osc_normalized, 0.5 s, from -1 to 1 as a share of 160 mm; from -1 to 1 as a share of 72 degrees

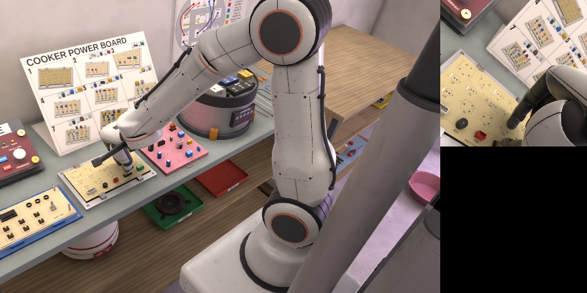R 561 85 35, 3 -20 -98, 100 -6 5, 5, tips 20 48 176, 22 85 178, 9 62 105, -14 57 94, -31 55 84. Base. Camera -111 488 780, 49 -60 -64, -69 -71 15

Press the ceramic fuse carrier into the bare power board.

[0.000, -0.016, 0.106, 0.000, 0.000, 0.000, 0.92, 0.004, 0.003, 0.000, 0.000, 0.000, 0.000, 0.000, 0.000, 0.000, 0.000, 0.000, 0.000, 0.000, 0.000, 0.000, 0.000, 0.000, 0.000]
